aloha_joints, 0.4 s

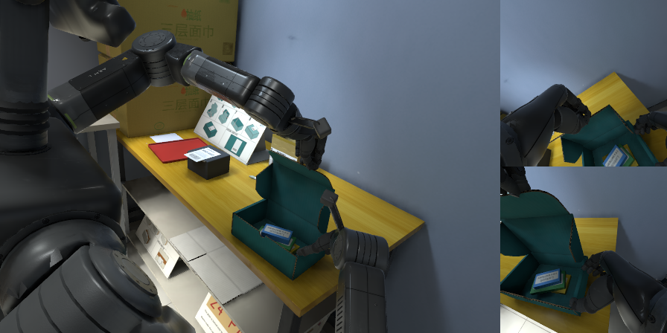R joints 44 42 -30 109 61 -62 54, 541 -129 82, -4 69 -72, 100 0 -5, 63, tips 17 9 125, 20 86 125, 4 86 125, -12 87 121, -27 90 109. L joints 126 7 -100 92 62 -82 93, 570 -59 257, 29 2 -96, -95 -6 -29, 0, tips 14 -44 123, 22 -51 126, 4 -50 125, -12 -48 121, -27 -49 109. Torso joints 180. Base. Camera 23 -441 549, 62 66 -43, 76 -64 10
[2.195, 0.117, -1.750, 1.610, 1.074, -1.428, 1.627, 0.00, 0.014, -0.044, 0.123, 0.022, -0.051, 0.126, 0.004, -0.050, 0.125, -0.012, -0.048, 0.121, -0.027, -0.049, 0.109, 0.776, 0.732, -0.523, 1.898, 1.073, -1.077, 0.948, 0.65, 0.017, 0.009, 0.125, 0.020, 0.086, 0.125, 0.004, 0.086, 0.125, -0.012, 0.087, 0.121, -0.027, 0.090, 0.109, 0.180, 0.000, 0.000, 0.000]

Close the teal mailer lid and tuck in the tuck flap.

[2.147, 0.108, -1.796, 1.636, 1.019, -1.417, 1.690, 0.00, 0.016, -0.047, 0.122, 0.021, -0.047, 0.124, 0.004, -0.047, 0.124, -0.012, -0.047, 0.122, -0.027, -0.049, 0.109, 0.762, 0.732, -0.528, 1.903, 1.054, -1.066, 0.941, 0.67, 0.001, 0.006, 0.122, 0.021, 0.087, 0.125, 0.004, 0.086, 0.125, -0.012, 0.088, 0.121, -0.027, 0.090, 0.109, 0.179, 0.000, 0.000, 0.000]
